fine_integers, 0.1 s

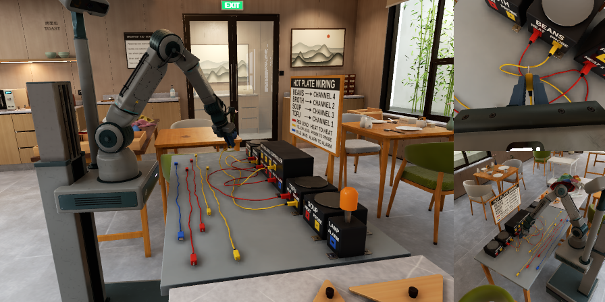R 512 290 127, 35 34 -87, 70 -71 1, 12. Base. Camera 434 -1094 441, 4 97 -24, 100 -5 -3
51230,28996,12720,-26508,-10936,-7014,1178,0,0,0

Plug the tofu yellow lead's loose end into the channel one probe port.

52651,26356,12807,-27647,-8806,-7306,0,-8,0,-3
